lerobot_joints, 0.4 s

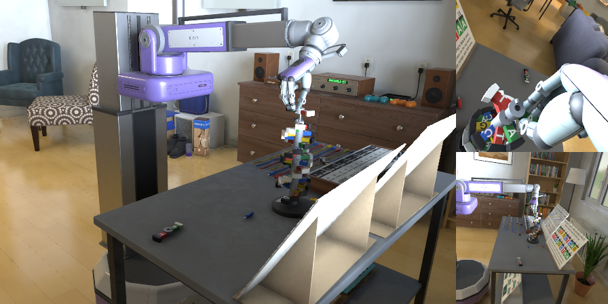R joints -1 95 184 -39 -101 106, 707 -114 303, 8 -5 -100, -33 -95 3, 9, tips 15 35 122, 23 60 122, 5 58 123, -8 28 64, -17 31 56. Torso joints 707. Base. Camera 1260 -1090 525, -60 74 -31, 77 63 3
{"j1.pos": -0.6, "j2.pos": 94.5, "j3.pos": 184.0, "j4.pos": -38.5, "j5.pos": -101.4, "j6.pos": 105.7, "grip.pos": 9, "thumb_x.pos": 14.7, "thumb_y.pos": 35.5, "thumb_z.pos": 121.8, "index_x.pos": 23.1, "index_y.pos": 60.4, "index_z.pos": 121.8, "middle_x.pos": 5.3, "middle_y.pos": 58.1, "middle_z.pos": 123.1, "ring_x.pos": -7.8, "ring_y.pos": 28.2, "ring_z.pos": 64.4, "little_x.pos": -16.6, "little_y.pos": 30.5, "little_z.pos": 56.0, "t1.pos": 706.5, "forward.pos": 0.0, "left.pos": 0.0, "turn_left.pos": 0.0}

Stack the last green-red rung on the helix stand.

{"j1.pos": -0.5, "j2.pos": 94.2, "j3.pos": 185.0, "j4.pos": -38.5, "j5.pos": -101.1, "j6.pos": 105.9, "grip.pos": 0, "thumb_x.pos": 16.1, "thumb_y.pos": 51.7, "thumb_z.pos": 115.5, "index_x.pos": 22.2, "index_y.pos": 54.3, "index_z.pos": 120.7, "middle_x.pos": 5.0, "middle_y.pos": 46.5, "middle_z.pos": 117.4, "ring_x.pos": -8.0, "ring_y.pos": 28.4, "ring_z.pos": 63.6, "little_x.pos": -15.9, "little_y.pos": 30.6, "little_z.pos": 57.6, "t1.pos": 706.5, "forward.pos": 0.0, "left.pos": 0.2, "turn_left.pos": 0.0}
